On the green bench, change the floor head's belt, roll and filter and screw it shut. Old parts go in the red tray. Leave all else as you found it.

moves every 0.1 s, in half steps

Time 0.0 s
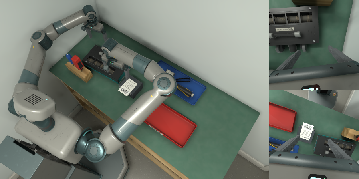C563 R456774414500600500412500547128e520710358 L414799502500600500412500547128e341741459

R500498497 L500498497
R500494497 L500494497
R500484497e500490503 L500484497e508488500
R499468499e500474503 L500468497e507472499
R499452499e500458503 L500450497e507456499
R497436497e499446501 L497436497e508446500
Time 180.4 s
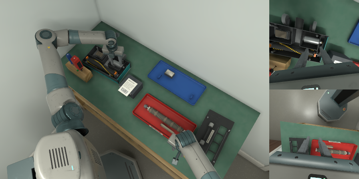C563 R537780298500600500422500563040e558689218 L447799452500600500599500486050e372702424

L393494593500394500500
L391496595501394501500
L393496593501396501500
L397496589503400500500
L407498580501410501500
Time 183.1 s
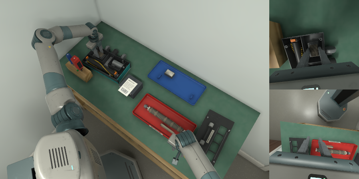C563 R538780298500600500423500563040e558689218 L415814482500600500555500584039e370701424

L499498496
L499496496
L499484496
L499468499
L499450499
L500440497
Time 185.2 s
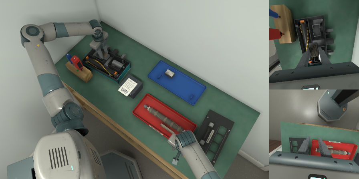C563 R538780297500600500423500563040e558689218 L431789460500600501555499583039e364688418

L605498356499502499500
L605500356
L604498354497504500500
L605498356
L605498356
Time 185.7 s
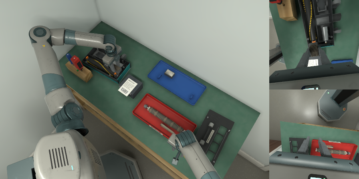C563 R537780298500600500423500563040e558689218 L452789431499600501557500582039e370695423

L605498356499502499500
L605498356
L605496356499502499500
L604496357e645672517
L604498357500502500500e668662503
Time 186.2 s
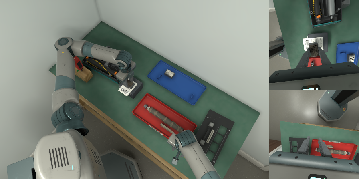C563 R537780298500600500422500563040e558689218 L473790403500600500558500582039e390725430

L606498357e684638491
L606498354500504500500e694590484
L606496354e695540480
L605496356e694496475
L602502358500502500500e683480470
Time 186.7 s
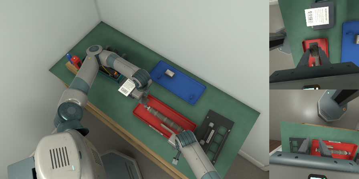C563 R538780298500600500423500563040e558689218 L495790375500600500559500581039e428742427

L598514365e673472460
L582538386499502499500e636492456
L560556413
L535562447
L516554473
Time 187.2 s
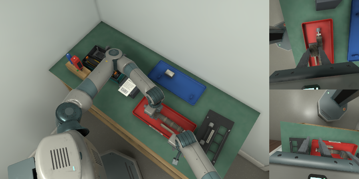C563 R538780297500600500422500563040e558689219 L509799356499600500560500580039e454742419

L504536490
hold
hold
hold
hold
hold
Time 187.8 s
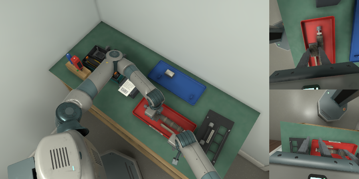C563 R538780297500600500423500563040e558689219 L510802355500600500560500580039e454744418

L496512499
L494528500503502500500
L494540497
L497546497
L497552497
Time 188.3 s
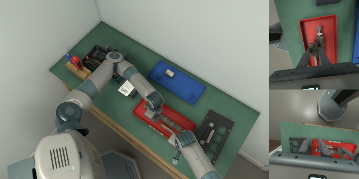C563 R538780298500600500423500563040e558689219 L509809355500600501561500580039e453747418

L499558499
L499552499
L499542499
L499526499
hold
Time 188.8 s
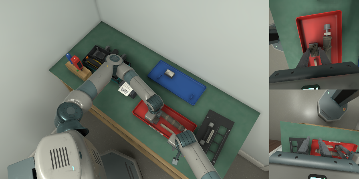C563 R538780298500600500423500563040e558689219 L509818355500600501561500580039e452752417

hold
hold
hold
hold
hold
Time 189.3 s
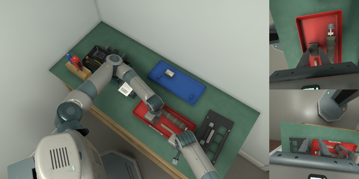C563 R538780298500600500423500563040e558689219 L509818355500600501561499580039e451752417

hold
hold
hold
hold
L499498499500500500510
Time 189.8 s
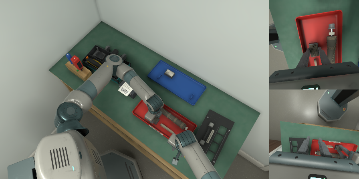C563 R538780298500600500423500563040e558689219 L509818355500600501561499580039e451752417

L499498499500500500509
hold
hold
L499486499
L499468499
L501438504
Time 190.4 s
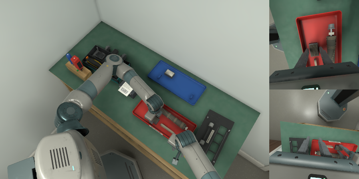C563 R538780298500600500423500563040e558689219 L509817355500600501561500580048e452751417

L504410513
L514396540500500500503
L527400577
L538422611
L546450636
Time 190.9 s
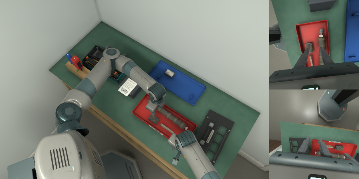C563 R538780297500600500423500563040e558689219 L513799365500600501561499579051e450741421

L551472649
L552488656500502500500e474466517
L555494659
L555496659
L555498659
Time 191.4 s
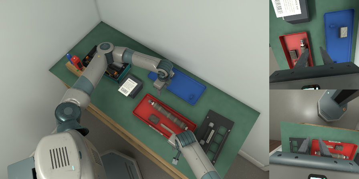C563 R538780298500600500423500563040e558688219 L524796397499600499561501579051e444734425

L555498659
L555498656
L555502653
L549514639
L541532614504502499500
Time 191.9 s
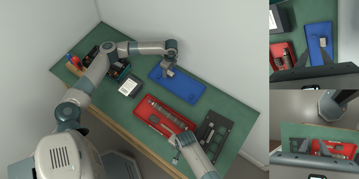C563 R538780298500600500423500563040e558688218 L535796428499600499561501579051e450732423

L527546580
L515548544
L504538518
L501522504
hold
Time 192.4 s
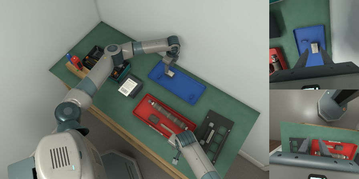C563 R538780298500600500423500563040e558688218 L538804439500600500562500578051e455735421

hold
hold
hold
L507500493
L514500489499498499500
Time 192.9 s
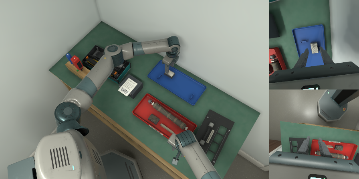C563 R538780298500600500423500563040e558688218 L539805439500600500562500578051e455735421

L514500489
hold
hold
hold
hold
L499512496
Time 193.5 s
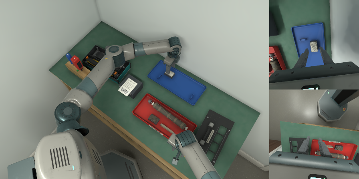C563 R537780298500600500423500563040e558688218 L541805438500600500561500579051e457735420

L499530496
L499550496
L497560497501500501500e513520487
L496556499e513520487
L497542497
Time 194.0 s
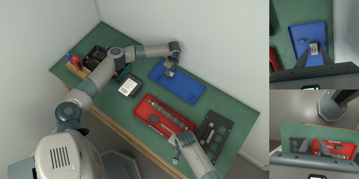C563 R538780298500600500423500563040e558688218 L541815438500600500561500579051e458739418

L497524497
hold
L499502499
hold
L500498497500502500484
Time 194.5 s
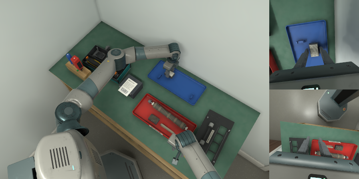C563 R538780298500600500423500563040e558688219 L540818438500600500561500579051e458740418

hold
hold
hold
L497488497
L499472499
L499454499
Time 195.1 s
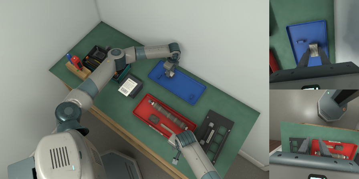C563 R538780298500600500423500563040e558688219 L541817438500600500562500578039e458740418

L499438496
L497436497
L497444497
L497460497
hold
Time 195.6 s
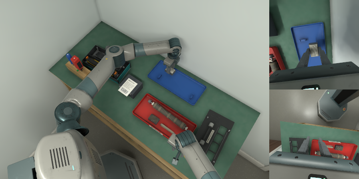C563 R537780298500600500423500563040e558688219 L541807438500600500562500578039e457735420

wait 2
L500496497
hold
L499494499
L493478499
L483460503501498499500
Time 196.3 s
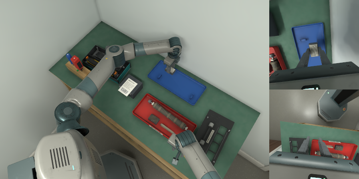C563 R538780298500600500423500563040e558688219 L540805438499600500562500578039e457735420

L450450515
L412452527501498496500
L375466541501498496500
L352480549501498493500e348480548
L341490552500496494500
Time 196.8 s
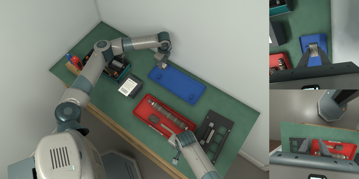C563 R538780298500600500422500563040e558688219 L527798442502600502561497579039e437731427

L338494552500496494500
L338496552501496496500
L338496552503498494500
L337496553503498494500
L337496553501498493500
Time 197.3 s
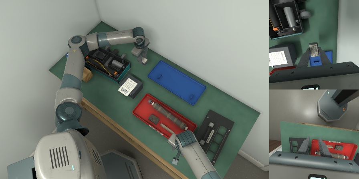C563 R538780298500600500423500563040e558688218 L491797455507600503559493580039e404724431

L337496553501496493500
L338494552501496493500
L338494552503496494500
L338494555503496494500
L337496553503498494500e397436461
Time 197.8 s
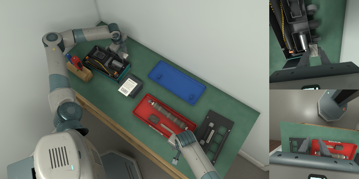C563 R537780298500600500423500563040e558689218 L459797466511599505557489582039e376710426

L338496555503498494500e406446458
L340496553503498494500
L344496552503496494500
L358498546503496494500
L378500538
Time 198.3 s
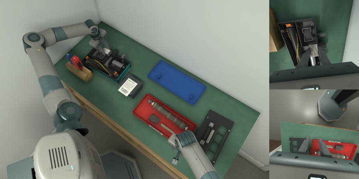C563 R537780298500600500423500563040e558689218 L427797477516599507555486583039e358700418

L411504529501498496500
L440510519
L467508510
hold
L493500499501500501500
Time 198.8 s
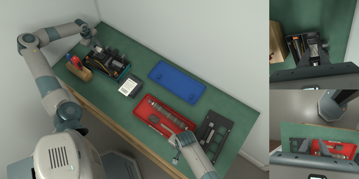C563 R538780298500600500423500563040e558689218 L415799481518598507554484583039e354698415

L497498497
hold
hold
L500516497
L500534497
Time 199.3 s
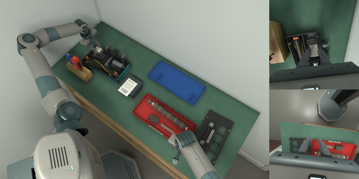C563 R537780298500600500422500563040e558689218 L415799481517598508554484583039e354698415

L500546497
L499546499
L499538499
L499530496
L497518491
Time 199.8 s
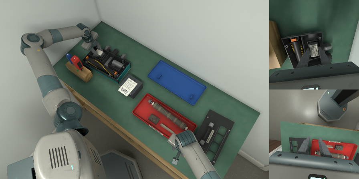C563 R537780298500600500423500563040e558689218 L415808481517598508554484583039e357701417

L494508489
L492502491
L492498494499500499500
L490498498
L489498500497500503500
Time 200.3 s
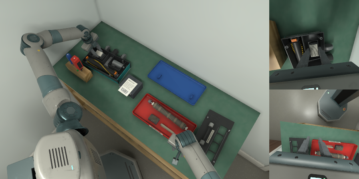C563 R538780298500600500423500563040e558689218 L414810481518598508554484583039e357700417

L492500500494500511500
L496504499491500520500
L500506497488500528500
L501508499488500528500
L501514499491500523500
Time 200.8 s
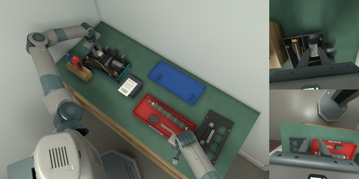C563 R538780298500600500423500563040e558689218 L414811481506600502555495583039e363704420

L503518497
L501516499
hold
hold
L500498497
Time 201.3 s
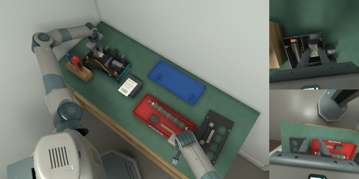C563 R537780298500600500422500563040e558689218 L414814481500600500555500583039e367706422

hold
hold
L500498497500500500511
hold
hold
hold
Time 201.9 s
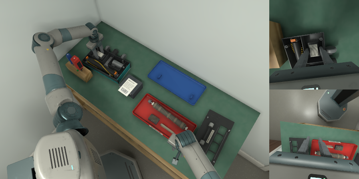C563 R538780298500600500423500563040e558689218 L415814481500600500555500583050e367706423

L500486497
L500464497
L504434493
L514404483501504499500
L537394464501510499495
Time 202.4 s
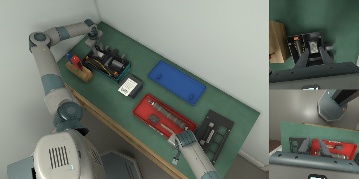C563 R537780298500600500423500563040e558689218 L416804480500600500556500583050e364704421

L569402436500518500500
L599428412500526500500
L619456395500530500500
L626478388500534500500
L629490383499534499500
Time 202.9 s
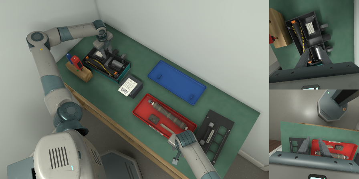C563 R538780298500600500423500563040e558689218 L437792462500600501570500571045e364702421

L629494383497534500500
L630496381497534500500
L632498383499534499500
L632498383499534499500
L632498383499534499500
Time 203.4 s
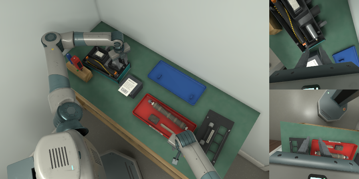C563 R538780298500600500423500563040e558689218 L463792439500600500585500552045e378711427

L630496381500534500500e618564530
L629498383500534500500e631566523
L629496383500534500500e637560517
L630498381500534500500e648560509
L632498383500534500500
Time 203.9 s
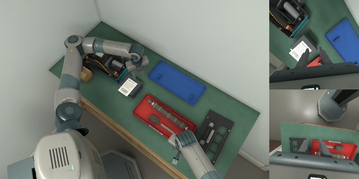C563 R538780298500600500423500563040e558689218 L490792416500600500595500531045e403724431

L632496383500534500500
L632496383499534499500
L630496381500534497500
L630498381500534497500
L630498381501536499500e663526450
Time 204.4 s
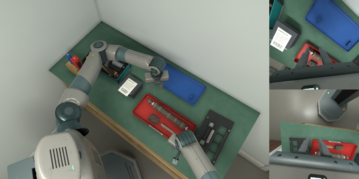C563 R538780298500600500423500563040e558688219 L516792393500600500600500507045e436734427

L629498383500534500500
L629496383500534500500
L630496381500534500500
L630498381500534497500
L630498381500534497500
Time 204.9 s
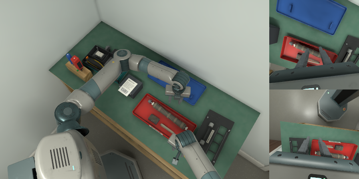C563 R538780298500600500423500563040e558688219 L543792370499600500599501483045e467737413

L629498383500534497500
L629498383500534497500
L630496384500534497500
L630498384500534497500
L629506386501534499500
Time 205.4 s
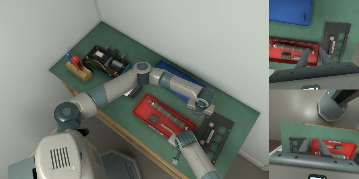C563 R538780297500600500423500563040e558688219 L570792347499600499592501460045e493735391

L624520390500532497500e601480348
L606542405500528497500
L579566432501522496500
L547576460
L521570482
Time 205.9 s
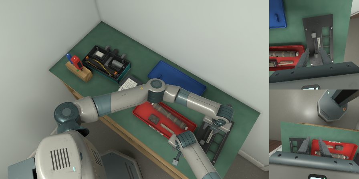C563 R538780297500600500423500563040e558688219 L588803331499600500584501446045e509734365

L507550496500502497500
hold
hold
hold
hold
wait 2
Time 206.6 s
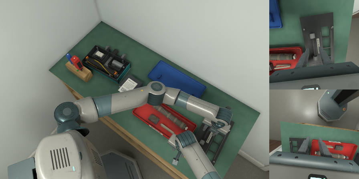C563 R538780297500600500423500563040e558688219 L588808331500600500584500445045e509738362

hold
L497498503
L496498504
hold
L496498501
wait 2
L496514499
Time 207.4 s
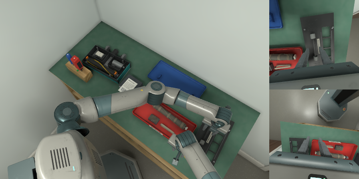C563 R538780297500600500423500563040e558688219 L588808331500600500584500445045e509738363

L497530497
L497550497500502500500
L497558497
L496556499
L496544499
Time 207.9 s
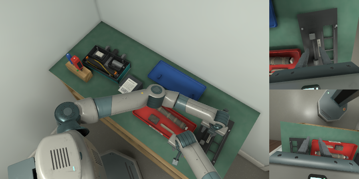C563 R538780297500600500423500563040e558688219 L588818331500600500583500445045e508742361

hold
L497510500
hold
hold
hold
L497498500500500500460
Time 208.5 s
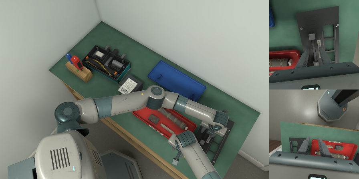C563 R538780297500600500423500563040e558688219 L588820331500600500583500445045e508744360

L497498500500500500460
L497498500500500500460
L497498500500500500488
hold
hold
L497494500
